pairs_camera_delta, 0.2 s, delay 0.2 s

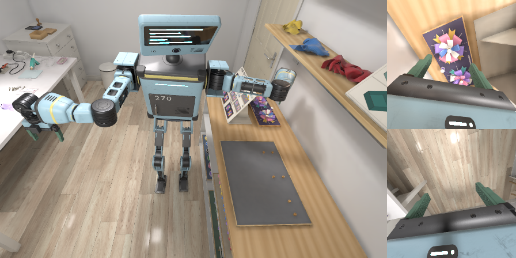R -705 45 947, -8 72 69, 100 5 6, 110. L 577 -210 1414, -8 72 69, -86 -40 31, 90. Base. Camera 969, 8 -72 -69

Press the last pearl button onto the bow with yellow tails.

done
